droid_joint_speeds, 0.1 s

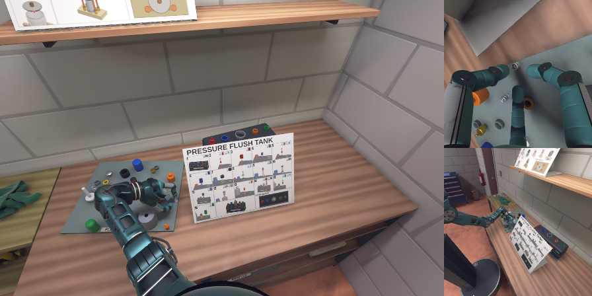R joints -45 36 59 -69 -100 -92, 533 209 52, 28 -38 -88, -52 71 -47, 29, tips 0 -23 153, 20 11 152, -20 12 153. Torso joints 683. Base. Camera 112 0 751, 71 0 -70, 0 -100 0

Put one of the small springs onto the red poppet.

[0.00, 0.01, -0.04, 0.01, 0.01, 0.03, 0.80, 0.000, 0.000, 0.000, 0.000, 0.000, 0.000, 0.000, 0.000, 0.000, 0.000, 0.000, 0.000, 0.00]
